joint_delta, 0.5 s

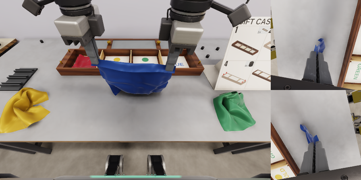R joints 112 35 -89 114 111 -95 -2, 356 -98 216, 0 0 -100, -99 14 0, 2. L joints 120 37 -102 109 114 -89 -29, 387 122 216, 0 0 -100, 99 -14 0, 2. Torso joints 326. Base. Head 0 52. Camera 115 0 412, 61 0 -79, 0 -100 0

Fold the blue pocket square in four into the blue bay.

R540510546405542406347499 L568450529438580448581499 B500500500
